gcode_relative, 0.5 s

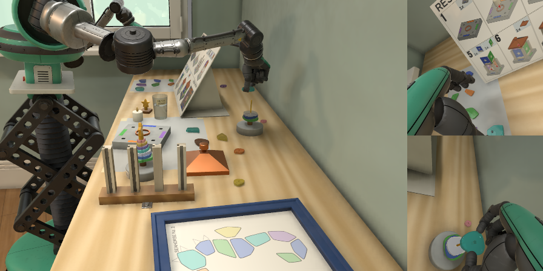R 609 -332 949, -1 0 -100, 67 74 0, 19, tips 17 23 107, 17 69 108, 6 45 64, -10 42 58, -22 41 52. L 377 268 990, -5 0 -100, -100 0 5, 96, tips 15 12 123, 21 -106 124, 4 -106 125, -13 -107 122, -28 -104 102. Base. Camera 80 -1322 1268, 32 86 -40, 94 -35 0

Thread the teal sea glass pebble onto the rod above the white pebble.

T1 G91 G1 X17.7 Y-15.5 Z-6.1 A0.1 B0.0 C-0.5 S3.8
